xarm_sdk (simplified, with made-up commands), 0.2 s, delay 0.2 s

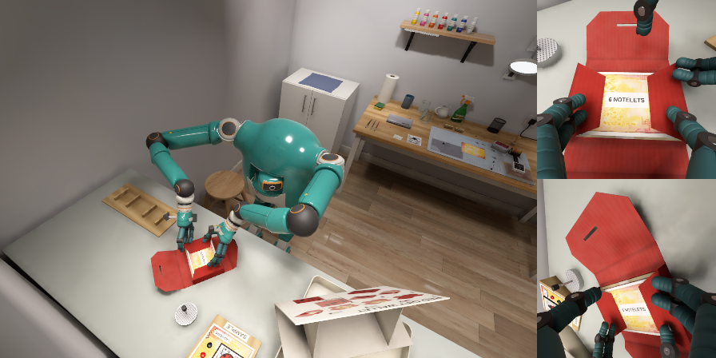R 502 -152 65, 47 27 -84, -73 -42 -55, 59, tips 0 -39 137, 12 37 138, -12 38 138. L 463 -66 45, 56 -35 -75, -58 -81 -5, 103, tips 0 61 145, 12 -60 146, -12 -60 147. Base. Camera 857 366 981, -66 -32 -68, -50 86 7
right.set_servo_cartesian([502.1, -152.3, 64.7, -146.9, 0.0, -60.2])
right.set_gripper_position(401)
right.move_thumb(0.0, -38.9, 137.3)
right.move_index(11.5, 37.4, 138.1)
right.move_middle(-11.5, 37.8, 138.0)
left.set_servo_cartesian([463.2, -66.4, 44.6, -175.9, -41.2, -38.3])
left.set_gripper_position(696)
left.move_thumb(0.0, 60.7, 145.1)
left.move_index(11.5, -59.7, 146.3)
left.move_middle(-11.5, -59.7, 147.0)
base.move(0.0, 0.0, 0.0)

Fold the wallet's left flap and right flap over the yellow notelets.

right.set_servo_cartesian([526.1, -206.9, 77.0, -142.8, 0.5, -55.2])
right.set_gripper_position(400)
right.move_index(11.5, 37.8, 138.2)
right.move_middle(-11.5, 37.4, 138.6)
left.set_servo_cartesian([463.5, -64.9, 36.6, -175.6, -40.7, -38.4])
left.move_thumb(0.0, 60.8, 146.0)
left.move_index(11.5, -59.0, 146.3)
left.move_middle(-11.5, -59.6, 147.1)
